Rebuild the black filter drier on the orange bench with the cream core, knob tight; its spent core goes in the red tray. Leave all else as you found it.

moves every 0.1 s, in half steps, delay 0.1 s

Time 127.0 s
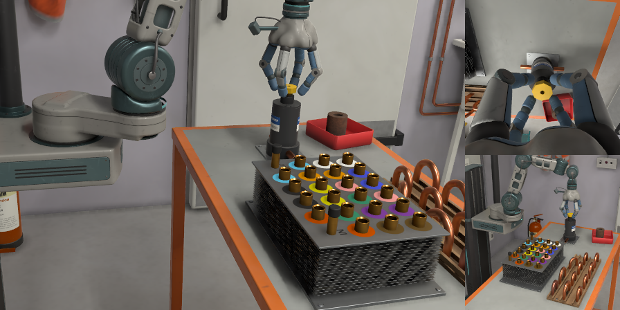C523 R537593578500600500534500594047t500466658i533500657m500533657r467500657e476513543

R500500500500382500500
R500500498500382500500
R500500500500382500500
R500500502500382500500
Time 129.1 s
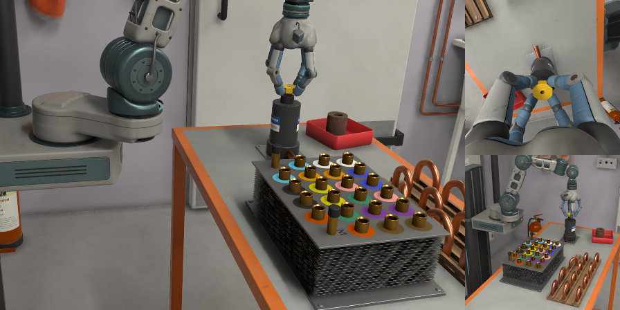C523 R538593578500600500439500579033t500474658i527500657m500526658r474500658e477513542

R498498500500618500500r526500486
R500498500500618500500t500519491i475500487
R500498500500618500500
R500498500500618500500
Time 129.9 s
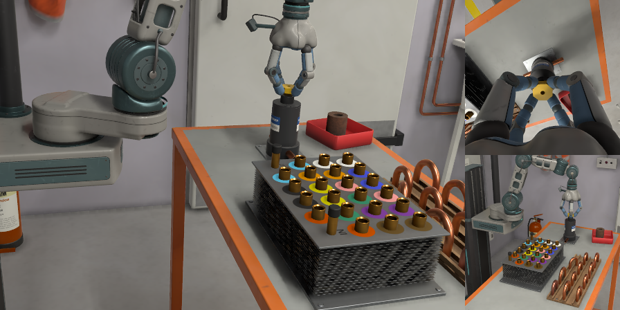C523 R537593578500600500592500540031t500476657i525500657m500525657r475500657e475512545

R500498500500618500500e498498504
R500498500500618500500
R500498500500618500500
R500498500500618500500
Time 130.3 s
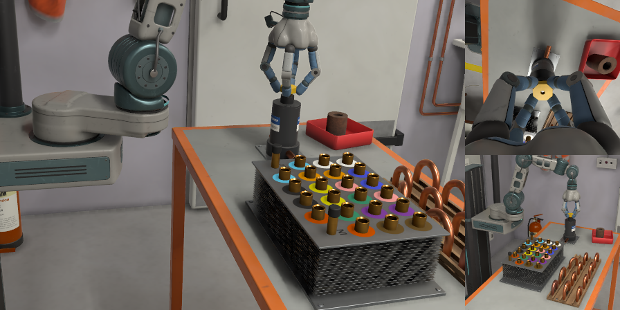C523 R537593578500600500590500457031t500476657i525500657m500525657r475500657e475511547

R500496500500618500500
R500496500500618500500
R500498500500618500500
R500496500500616498500
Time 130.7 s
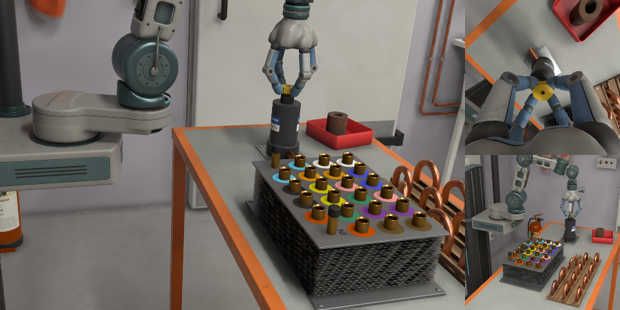C523 R537593578499600500536500407031t500476657i525500657m500525657r475500657e474511549

R500496500498616500500e494498510
R500496500500618500500
R500496498500618500500
R500496500500610500500
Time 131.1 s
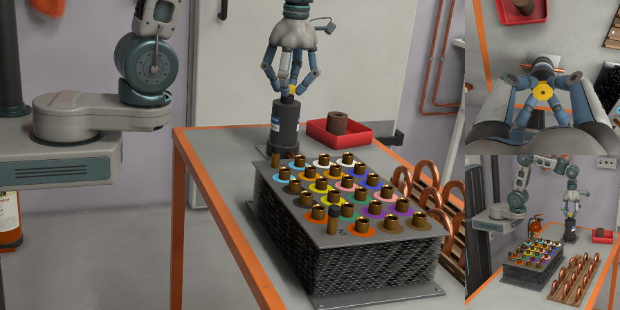C523 R538593578500600500454500411031t500476657i525500657m500525657r475500657e473511552

R500496500500570500500
R498496500500528500500
hold
hold
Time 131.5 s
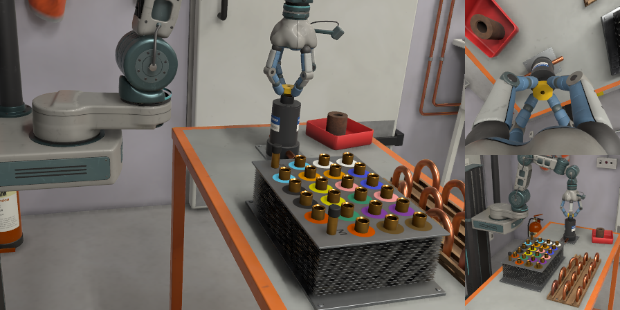C523 R538593578500600500415500447031t500476657i525500657m500525657r475500657e472510554

hold
hold
R500496498500498500500t500509496i487500494m500486494r514500494
R500498498500496500500t500499500i501500500m500500501r500500501
R498498498500492500500t500498500i502500500m500502500r498500500
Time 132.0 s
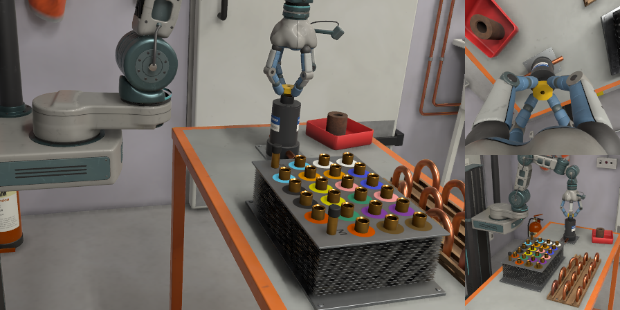C523 R538593578500600500416500446032t500475657i526500657m500526657r475500657e472510554

R500498498500484500500t500496500i504500500m500504500r496500500
R500500500500446500500t500493500i506500500m500507499r493500499
R500500500500406500500i506500500r493500499
R500500500500386500500t500496500i504500500m500504500r496500500
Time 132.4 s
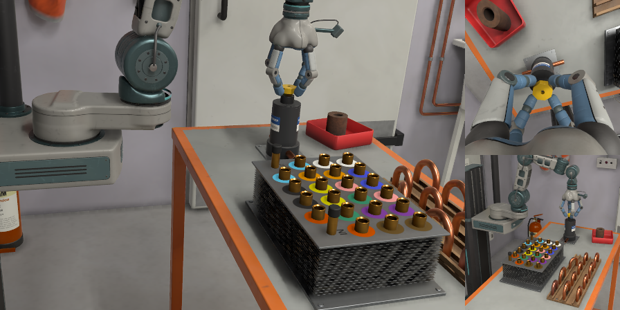C523 R537593578500600500442500419045t500468658i531500657m500532657r468500657e472510553

R500500500500384500500
R500500500500382500500e506504478
R500500500500382500500
R500500498500382500500
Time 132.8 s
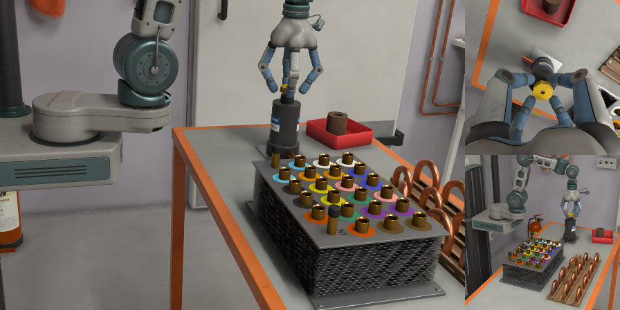C523 R537593578500600500513500401047t500467658i533500657m500533657r467500657e473511550

R500500500500382500500
R498500500500382500500
R500500500500382502500
R500500500500382502500
